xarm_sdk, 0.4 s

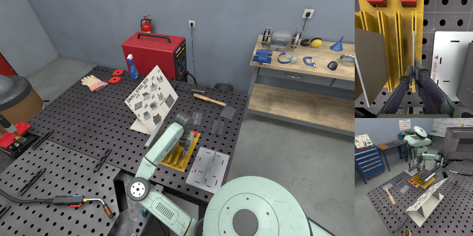R 595 -270 74, 0 -1 -100, -94 -34 0, 3. Base. Camera 157 178 1001, 50 -47 -72, -73 -68 -7
arm.set_servo_cartesian([594.9, -270.2, 73.8, 179.9, -0.4, -70.3])
arm.set_gripper_position(20)
base.move(0.0, 0.0, 0.0)

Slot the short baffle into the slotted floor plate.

arm.set_servo_cartesian([594.9, -270.2, 83.3, 179.9, -0.4, -70.4])
arm.set_gripper_position(0)
